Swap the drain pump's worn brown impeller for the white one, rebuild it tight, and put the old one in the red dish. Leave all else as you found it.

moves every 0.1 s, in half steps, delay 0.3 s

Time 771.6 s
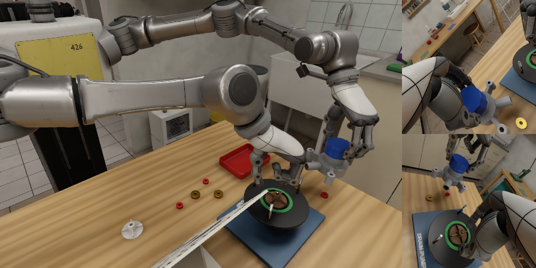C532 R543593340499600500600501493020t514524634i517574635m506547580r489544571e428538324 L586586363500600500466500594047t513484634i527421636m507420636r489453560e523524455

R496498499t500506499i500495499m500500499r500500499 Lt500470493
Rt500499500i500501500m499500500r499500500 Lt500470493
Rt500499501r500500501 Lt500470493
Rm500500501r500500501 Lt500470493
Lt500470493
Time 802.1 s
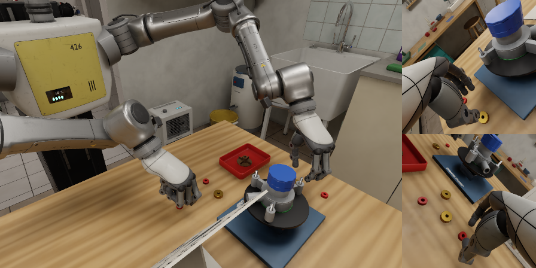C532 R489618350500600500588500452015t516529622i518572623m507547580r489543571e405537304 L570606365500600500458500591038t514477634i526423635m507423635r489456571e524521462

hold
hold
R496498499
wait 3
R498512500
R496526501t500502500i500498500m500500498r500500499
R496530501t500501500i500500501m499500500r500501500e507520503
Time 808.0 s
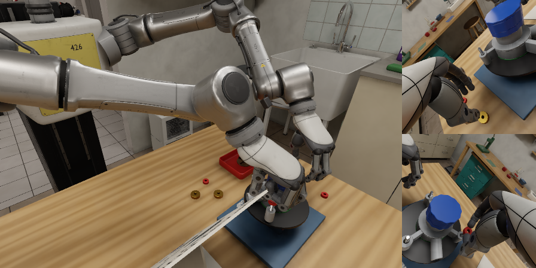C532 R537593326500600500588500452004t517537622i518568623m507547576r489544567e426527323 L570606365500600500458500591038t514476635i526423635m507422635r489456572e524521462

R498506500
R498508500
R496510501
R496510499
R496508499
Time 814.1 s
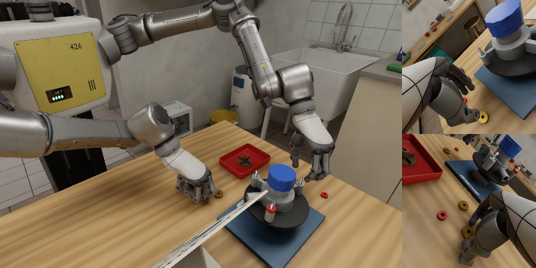C532 R499623359501600500588499452017t516527622i517575623m507547580r489543571e416541312 L570606365500600500458500591038t514476635i526423635m507422635r489456572e524520462

Rt500501500i500499500
Rt500504499i500497499m500500498r500500498
Rm500500496r500500497
Rt500504499i500496499r500500497
Rt500504499m500500497r500500497
Rt500504499m500500497r500500497
hold
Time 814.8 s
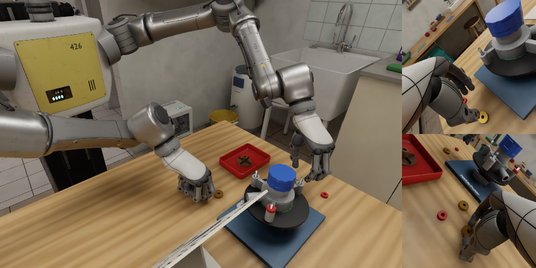C532 R499623359500600500588499452011t517532622i518570623m507547578r489543570e416541312 L570606365500600500458500591038t514476635i526423635m507422635r489456572e524520462

Rt500504499m500500497r500501498
R496498501
R496486501
R498472500t500503499m500501500r500501499
R498454498t500503499e498464502
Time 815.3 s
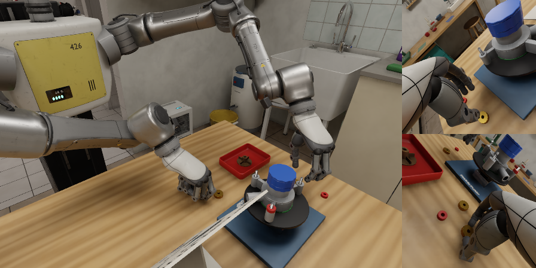C532 R499623359500600500588499452010t517532622i518570623m507547573r489544565e416541312 L570606365500600500458500591038t514476635i526423635m507422635r489456572e524520462

R501442494t500503499m500500501
R516432470t500503499m500500501r500500501
R531428444t500503499
R543432423
R552438417e490464500
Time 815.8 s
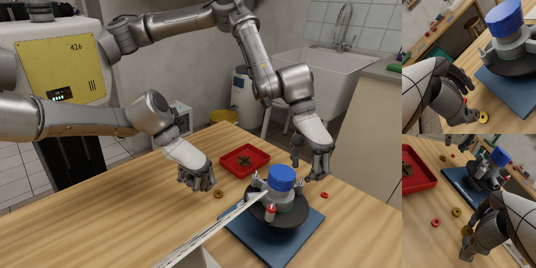C532 R499614358500600500588500452011t517532622i518570623m507547573r489545564e415534312 L570606365500600500458500591038t514476635i526423635m507422635r489456572e524521462

R561444421e502468510
R569442432
R578442442
R584444451t500503500
R589454458t500504500i501496499
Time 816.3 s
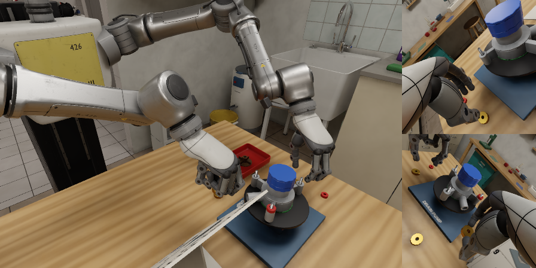C532 R514598338500600500588500452011t517532622i518570623m507547573r489545565e412523311 L569606365500600500458500591038t514476635i526423635m507422635r489456572e524521462

R587470465t500504499m500500499r500500499e566516558
R555504478t500504499
R521532491t500504499 L496498501
R500530498
R496512501t499503499i500497499
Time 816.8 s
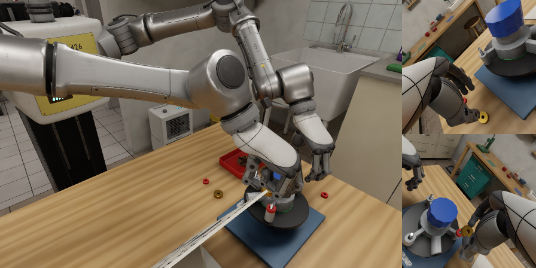C532 R536587327499600501588501452011t517532622i518570624m507548573r489545565e424523322 L570606365500600500458500591038t514476635i526423635m507422635r489456572e524521462

R496500501t499503499m500500501
Rt499503499r500500501
Rt500503499
hold
hold
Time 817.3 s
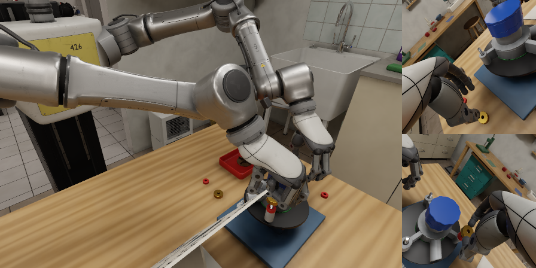C532 R537592326500600500588500452011t517532622i518570624m507547573r489545564e426526324 L569606365500600500458500591038t514476635i526423635m507422635r489456572e524520462

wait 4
R494500499
R494502499
R496504499t499503499
R498506498t499503499
R496506499t499503499
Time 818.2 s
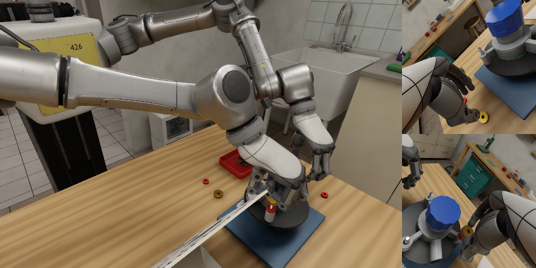C532 R537592326500600500588500452011t517532622i518570624m507547573r489545565e426526323 L570606365500600500458500591038t514476635i526423635m507422635r489456572e524520462

R496504501t499503499
R496504501t499503499
R496504501t499503500
Rt499503500
R496500501t499503500
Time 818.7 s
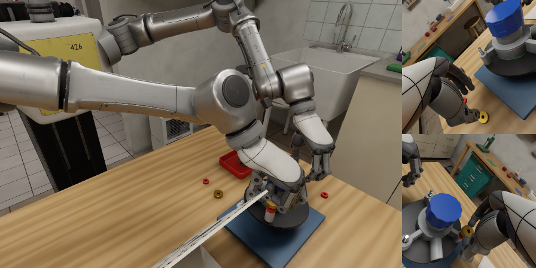C532 R537594326500600500588500452011t517532622i518570624m507547573r489545565e426527323 L570606365500600500458500591038t514476635i526423635m507422635r489456572e524520462

R496498501t499503499
Rt499503499
Rt499502499
Rt500501500i500499500
Rt500499500i500501500
hold
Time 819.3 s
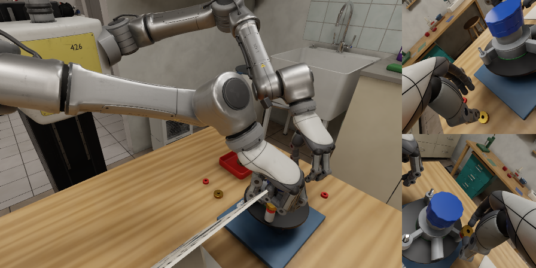C532 R537595326500600500588500452012t517532623i518571624m507547573r489545565e426528323 L570606365500600500458500591038t514476635i526423635m507422635r489456572e524520462

Rt500499500i500501500
Rt500498500i500501500
Rt500497500i500503500
Rt500497500
Rt500497500i500501500m500500503r500499502
Rm500500505r500499504
Rm500500505r500499505
R498504500m500500504
R498506500
R492504490t500501500r500500501
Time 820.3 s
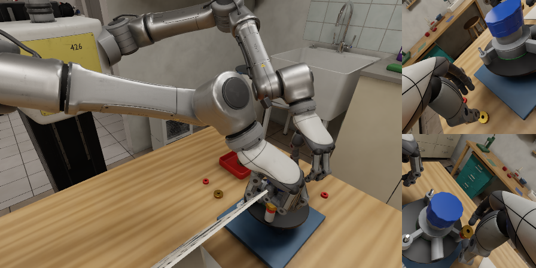C532 R537595326500600500588500452017t516527623i518574624m507547576r489544567e426528323 L570606365500600500458500591038t514476635i526423635m507422635r489456572e524521462

R483500477
R486498481
R492498493
hold
R496498501
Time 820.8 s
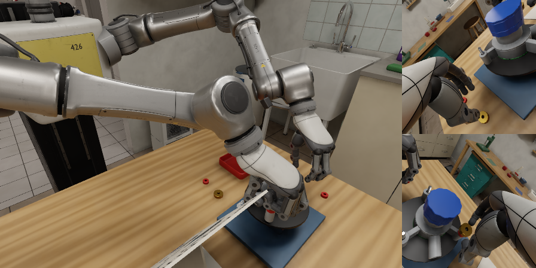C532 R536596324500600500588500452017t516527623i518574624m507547580r489544571e425529322 L570606365500600500458500591038t514476635i526423635m507422635r489456572e524521462

hold
hold
R510498488
R522498479
R523500501e529512529
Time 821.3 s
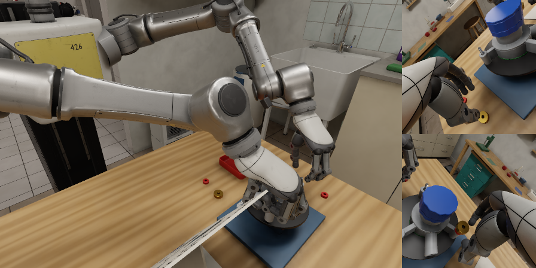C532 R536596323500600500588500452017t516528623i518574624m507547580r489544571e425529321 L570606365500600500458500591038t514476635i526423635m507422635r489456572e524521462

R516500529e527504529
R517496543
R520498547t501505499
R491498543t502509498
R455500536t502510497
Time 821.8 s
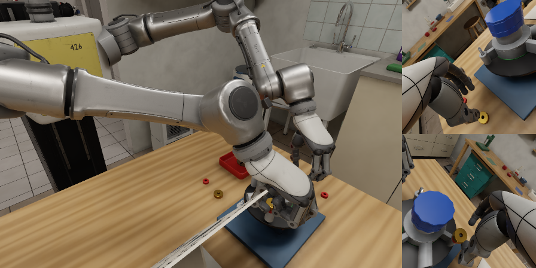C532 R540596322500600500588500452022t515523623i518574624m507547580r489544571e428530325 L569606365500600500458500591038t514476635i526423635m507422635r489456572e524521462

R448498505t501504499
R462496475t500499500e479494478
R471498461e482498481
R472500453i499493498e479500480
R501500455i500489497
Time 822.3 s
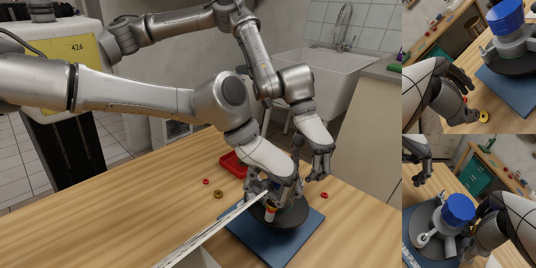C532 R536596331501600499588499452015t516530621i518575624m507547580r489544571e426528323 L570606365500600500458500591038t514476635i526423635m507422635r489456572e524521462

R538498465i500492497
R547498498i500499500
R533500530i500502501
R521498540
R518496545t501506500
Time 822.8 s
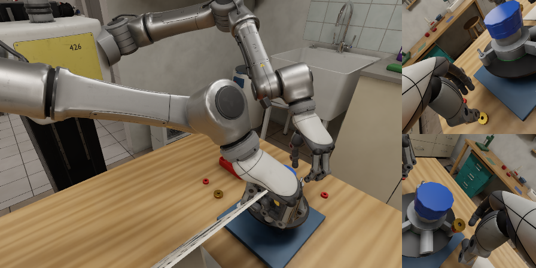C532 R536596320500600500588500452016t516528622i518572623m507547580r489544571e425529322 L569606365500600500458500591038t514476635i526423635m507422635r489456572e524520462

R489498543t502510499e503490505
R455498536t502511499
R448498505t501504500
R464498475t500499500
R471498459
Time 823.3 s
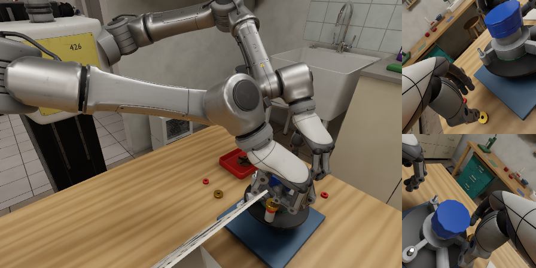C532 R541596329500600500588500452019t516526622i518574624m507547580r489544571e430529327 L570606365500600500458500591038t514476635i526423635m507422635r489456572e524521462

R472500453i499494498
R501500455i499490497
R540498465i500492498
R547498498i500499500e549522547
R531500530i500501501e537508539
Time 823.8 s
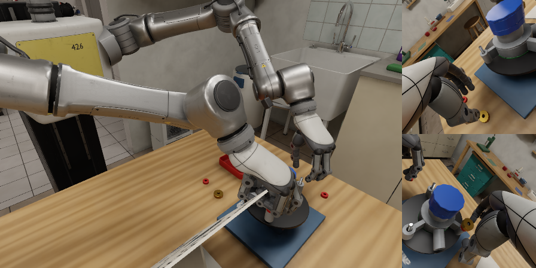C532 R533596325500600499588500452019t516528622i517578625m507547580r489544571e423527319 L570606365500600500458500591038t514476635i526423635m507422635r489456572e524520462

R521498540
R518496543
R488498541t502510499
R455500536t502510499
R450500507t501504500
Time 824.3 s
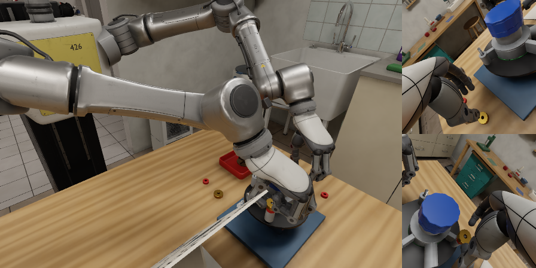C532 R540596324500600500588500452025t515520623i518573624m507547580r489544571e429530327 L569606365500600500458500591038t514476635i526423635m507422635r489456572e524520462

R464496477t500499500
R471498459e482498481
R471500451
R500500453i499490497
R537498463i500492497
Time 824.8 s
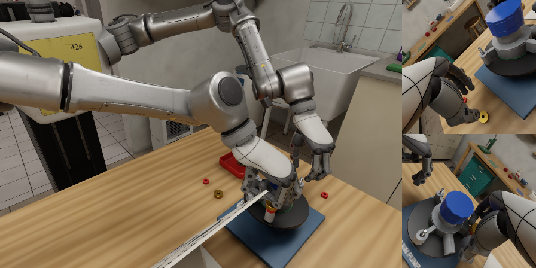C532 R535596330501600499588499453017t516530622i519578625m507547580r489544571e426527322 L570606365500600500458500591038t514476635i526423635m507422635r489456572e524520462

R547498498i500499499
R533500530i500501501
R521498540
R518498543e528504533
R489498543t502510499
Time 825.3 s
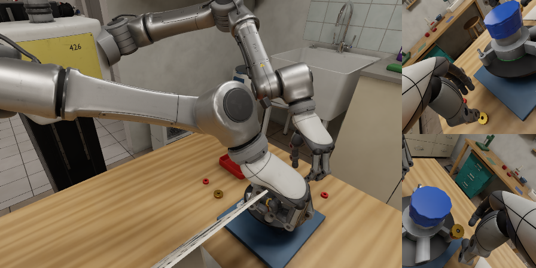C532 R539596321500600500588500452016t516528622i518572622m507547580r489544571e428530324 L569606365500600500458500591038t514476635i526423635m507422635r489456572e524521462

R455498536t502510499
R450498507t501504500
R464496475t500499500
R471498459
R470500453i499495498
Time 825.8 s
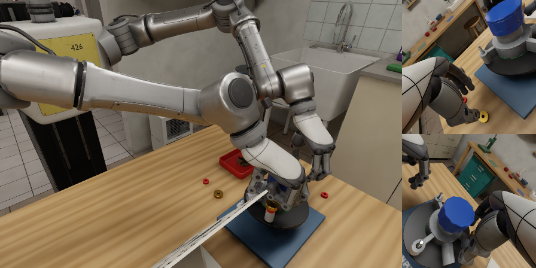C532 R538597331500600499588499452016t516529622i518574624m507547580r489544571e428527325 L570606365500600500458500591038t514476635i526423635m507422635r489456572e524521462

R489500466i499490497
R515498483i500491497e523512520
R520498496i500498500
Ri500501501
hold
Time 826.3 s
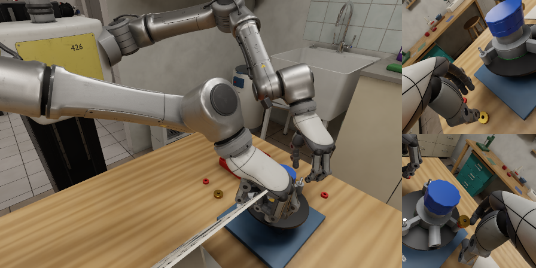C532 R532596323500600500588500452017t516528622i517574623m507547580r489544571e422527319 L569606365500600500458500591038t514476635i526423635m507422635r489456572e524520462

R496498499
R497498497
R510498488
R521498481
R523498503
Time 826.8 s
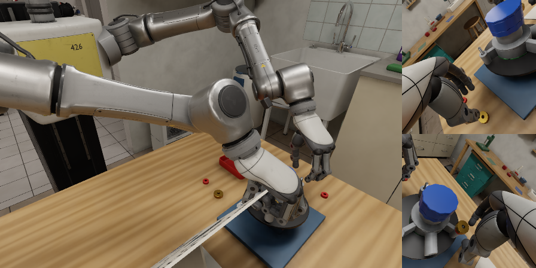C532 R535596323500600500588500452017t516527622i518573624m507547580r489544571e425527322 L570606365500600500458500591038t514476635i526423635m507422635r489456572e524521462

R518498529
R517496541
R518496547t501505499
R489498545t502510499e503490505
R455498538t502511498e475474477
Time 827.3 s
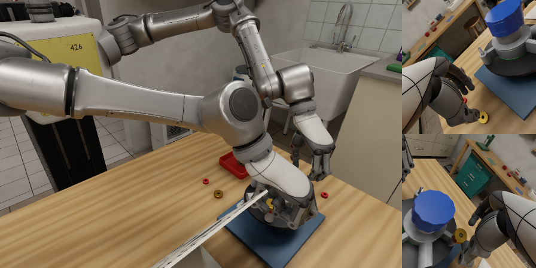C532 R540597322500600500588500452022t515523623i518574624m507547580r489544571e429530325 L570606365500600500458500591038t514476635i526423635m507422635r489456572e524521462

R448498507t501504500
R464496475t500499500
R471498459
R471500451
R501500455i499490497
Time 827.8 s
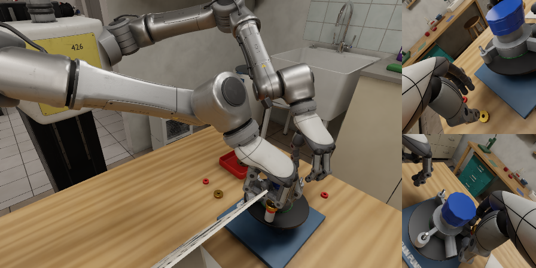C532 R536596331501600499588499452015t516530622i518574624m507547580r489544571e426526324 L570606365500600500458500591038t514476635i526423635m507422635r489456572e524521462

R538498465i500492498
R547498498i500499500e545520546
R531498530
R521496540
R518496543t501506499i500501500
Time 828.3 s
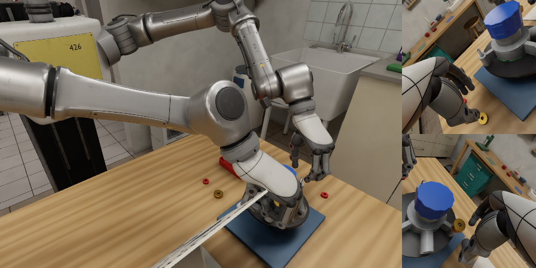C532 R536596320500600500588500452016t516528622i518572623m507547580r489544571e426529322 L569606364500600500458500591038t514476635i526423635m507422635r489456572e524520462

R488498541t502510499
R455500536t502511498
R450500507t501504499
R464496475t500499500e481494479
R471498459e482498481
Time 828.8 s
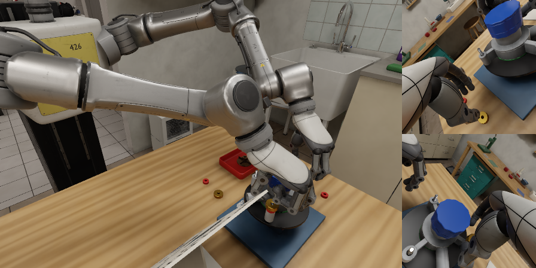C532 R541596329500600500588500452019t516526622i518574624m507547580r489544571e430528328 L570606365500600500458500591038t514476635i526423635m507422635r489456572e524521462

R471500451e479500480
R501500455i500490498
R540496465i500492498
R547498498i500499500
R531500530
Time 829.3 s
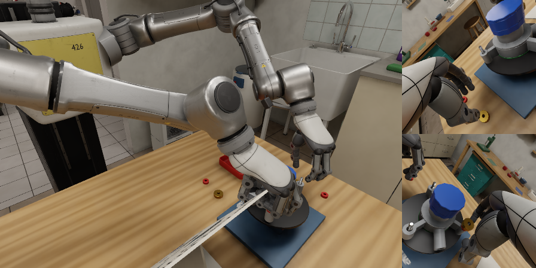C532 R533597325500600499588500452019t516528622i517578625m507547580r489544571e423525320 L570606365500600500458500591038t514476635i526423635m507422635r489456572e524520462

R521498540
R518498543i500501500
R488498541t502510499e503490505
R455500536t502511499
R450498507t501504499
